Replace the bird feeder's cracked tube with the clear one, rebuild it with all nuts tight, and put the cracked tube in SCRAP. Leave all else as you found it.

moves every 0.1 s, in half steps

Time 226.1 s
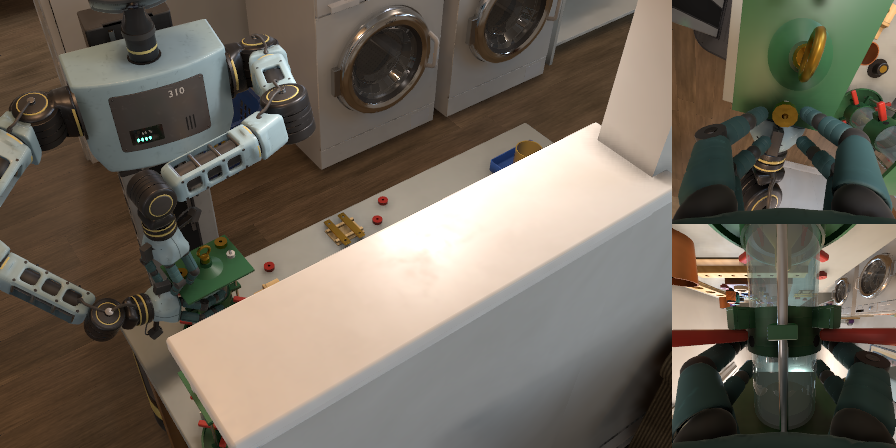C545 R431796498579527555443500582070t519458631i519544631m481539631r481461631e326741491 L418775487500600500584501445032t519524631i519476631m481477631r481523631e475716539

Ri503483499m503485499r503514499 L525498497498354500500t500498500i500502500m500501500r500499500
Ri503483499m503485499r503514499 L520498500500388500500t500495500i500504500m500504500r500496500
Ri503483499m503485498r503514498 L511498504500436500500
Ri503483499m503485498r503514498 Lt500495500i500504500m500504500r500496500
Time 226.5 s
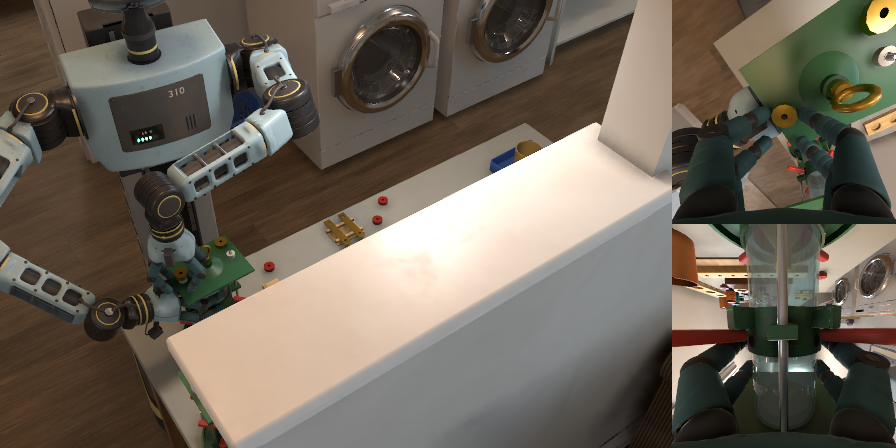C545 R431796498579527555443500582070t519458631i519544631m481539631r481461631e326741491 L422774487500600500599500511025t519520631i519479631m481479631r481521631e476714540

Ri503483499m503485498r503514498 L501498504500496500500t499500500i500504500m500504500r500496500
Ri503483499m503485498r503514499 L495498503500534500500t500498499i500503499m500503499r500497499
Ri503483499m503485498r503514499 L487500504500582500500t500493497i500509497m500509497r500491497
Ri503483499m503485498r503514499 L480500506498622500500t500490497i500512496m500511496r500489496
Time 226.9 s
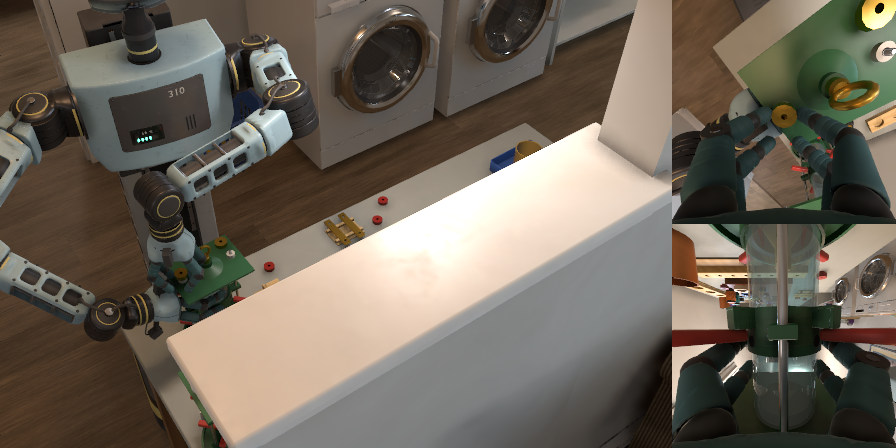C545 R431796498579527555443500582070t519458631i519544631m481539631r481461631e326741491 L421774487500600500600500496022t519519631i519481631m481484630r481516630e476714540

Ri503483499m503485499r503514499 L478498510498640500500t500490497i500514495m500511496r500489496
Ri503483499m503485499r503514499 L479498514500646500500t500489496i500516494m500509496r500490496
Ri503483499m503485499r503514499 L482498519500648500500t500487495i500518493m500508496r500492496
Ri503483499m503485498r503514498 L485498524500648500500t500486495i500520492m500508496r500492496
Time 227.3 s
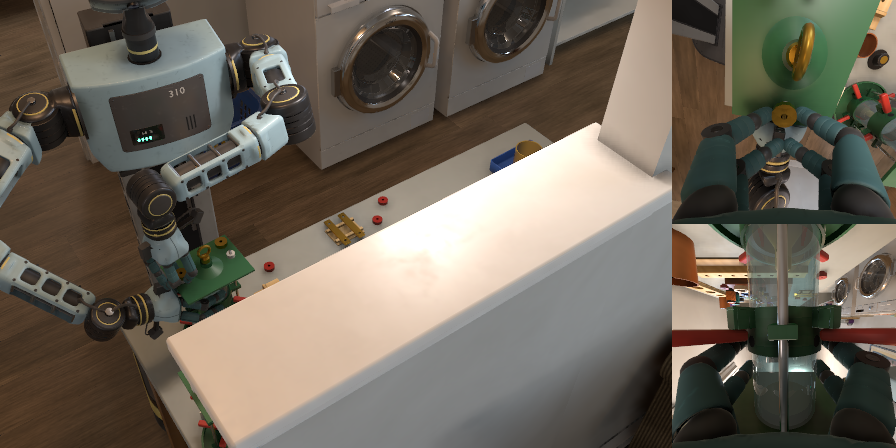C545 R431796498579527555443500582070t519458631i519544631m481540631r481461631e326741491 L417775488500600500563500423020t519518630i519482630m481493626r481506626e475716539

Ri503483499m503485498r503514498 L491498527500648500500t499485494i500521491m500509496r500491495
Ri503482499m503485498r503514498 L495498527500646500500
Ri503482499m503485498r503513499 L501498527500646500500
Ri503482499m503485498r503513499 L504498521500612500500r500492496
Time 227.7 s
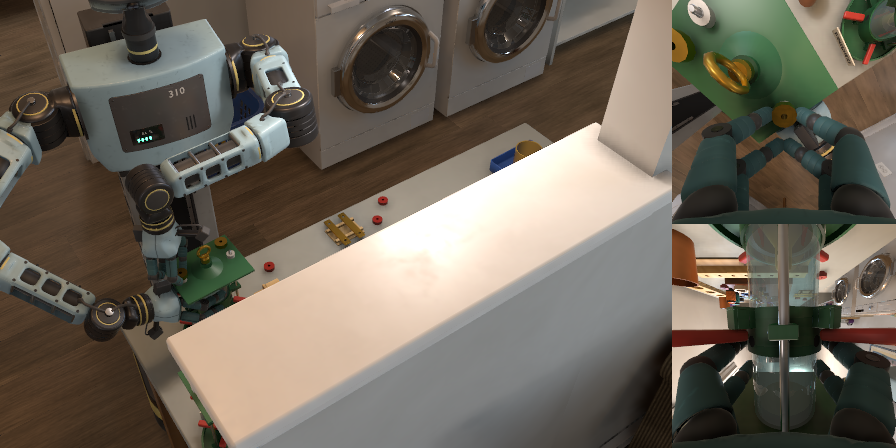C545 R431796498579527555443500582070t519458631i519544631m481539631r481461631e326741491 L416775492500600500482500402019t519518630i519482630m481494626r481506626e477718539

Ri503483499m503485498r503513499 L503498515500566500500
Ri503483499m503485499r503514499
Ri503483499m503485499r503514499
Ri503482499m503485499r503514499
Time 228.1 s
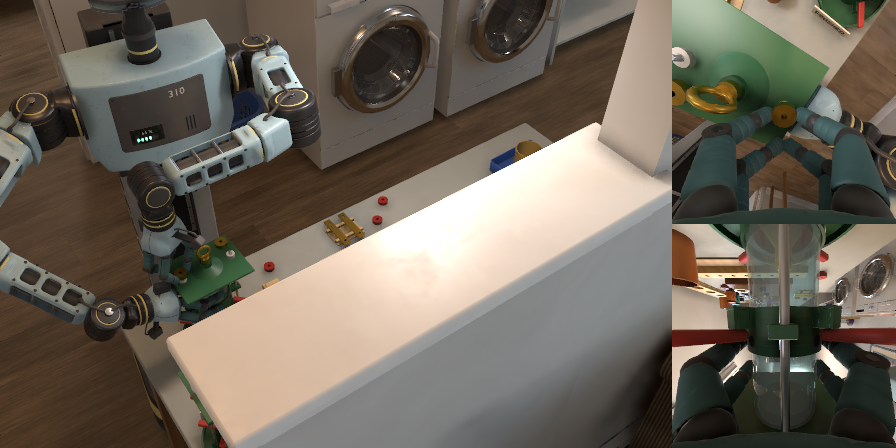C545 R431796498579527554443500582070t519458631i519544631m481540631r481461631e326741491 L417775493500600500454500411019t518518630i519482630m481494626r481506626e478719540

Ri503482499m503485498r503514499
Rt500516499i503474497m503477496r503522497 Lt500491497i500514495m500505498r500495498
Rt500527495i503458489m503461488r503538489 Lt500498499i500503499m500501499r500499499
Rt500533492i503449483m503453482r503546483 Lt500502500i500498500m500499500r500501500
Ri503449483m503453482r503546483 L502494502t500503500i500497500m500497500r500503500
Ri503449483m503453482r503546483 L502482502t500505500i500495500m500491501r500508501
Ri503449483m503453482r503545483 L502456502t500506500i500494500m500488503r500512503
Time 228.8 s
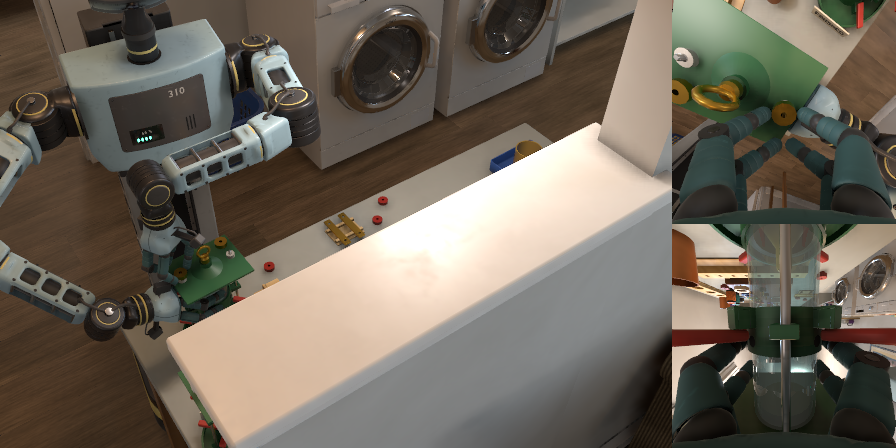C545 R431796498579527555443500582067t519459630i519543631m481539631r481462631e326741491 L417773493500600500455500411028t519522630i519478631m481489627r481511627e478718540

Ri503449483m503453482r503545483 L504432509498504500500t500503501i500496501m500487504r500513504
Ri503449483m503453482r503545483 L516420523498520500500m500490503r500511503
Ri503449483m503453482r503545483 L532426545500542500500m500493502r500507502
Ri503449483m503453482r503545483 L555450572500574500500r500504501
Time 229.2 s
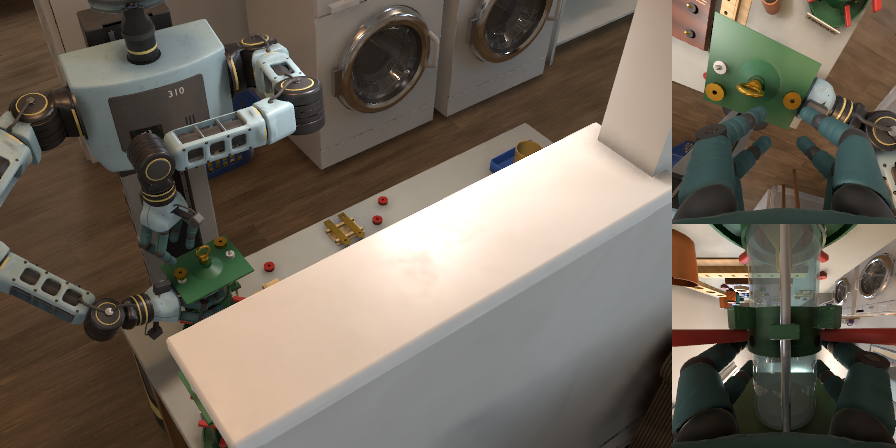C545 R431796498579527555443500582067t519459630i519543631m481539631r481462631e326741491 L420761498500600499442499418033t519525631i519475631m481477631r481523631e481713542

Ri503449483m503453482r503545483 L573476596500600500500
Ri503449483m503453482r503545483 L586494606500614500500t500501500
Ri503449483m503453482r503545483 L582508601502608498500m500499500r500501500e596518563
Ri503449483m503453482r503545483 L565530578502584498500
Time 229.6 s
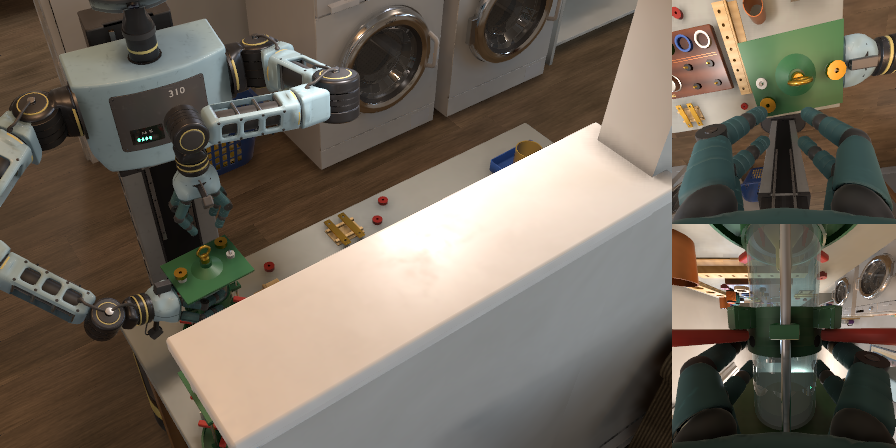C545 R431796498579527554443500582067t519459630i519543631m481539631r481462631e326741491 L433760514499600499406499467034t519525631i519475631m481476631r481524631e497714551

Ri503449483m503453482r503545483 L541550551502556498500
Ri503449483m503453482r503545483 L521560527502530498500
Ri503449483m503453482r503545483 L508556512
Ri503449483m503453482r503545483 L503538507
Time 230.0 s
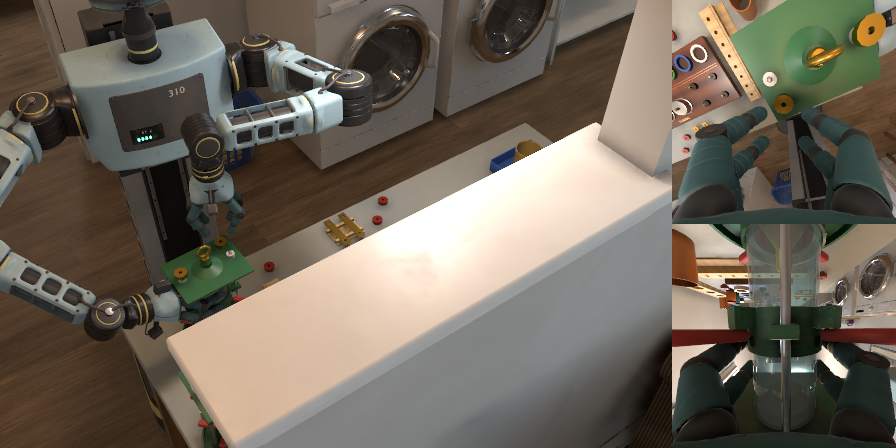C545 R431796498579527555443500582067t519459630i519543631m481539631r481462631e326741491 L437769518500600500401500485034t519525631i519475631m481475631r481525631e504719556

Ri503449483m503453482r503545483
Ri503449483m503453482r503545483
Ri503449483m503453482r503545483
Ri503449483m503453482r503545483 L500500502
Ri503449483m503453482r503545483
Ri503449483m503453482r503545483
Ri503449483m503453482r503545483
Ri504449483m503453482r504545483
Ri504449483m504453482r504545483
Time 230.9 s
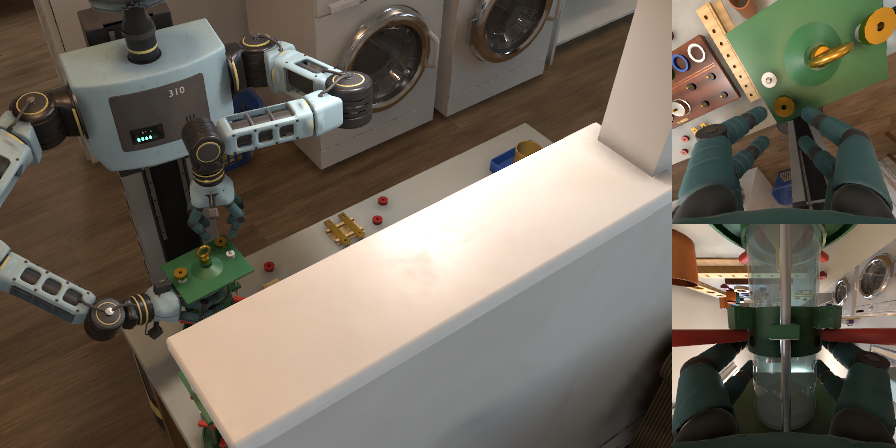C545 R431796498579527555443500582067t519459630i519543631m481539631r481462631e326741491 L437771518500600500401500485034t519525631i519475631m481475631r481525631e504720555

Ri504449483m504453482r504545483 L500508502
Ri504449483m504453482r504545483 L500520502
Ri504449483m504453482r504545483 L499528504
Ri504449483m504453482r504545483 L499528504t500497500i500503500m500502500r500498500
